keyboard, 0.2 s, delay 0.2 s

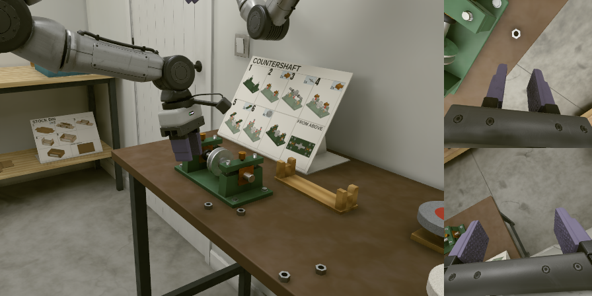R -109 -17 1451, -73 64 -22, -27 1 96, 94. L -68 309 810, 19 98 -9, -46 1 -89, 31. Base. Camera 437, 1 34 94, 100 -2 0

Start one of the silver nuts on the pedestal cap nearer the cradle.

L> d36 f23 s10 i2 e8 j3
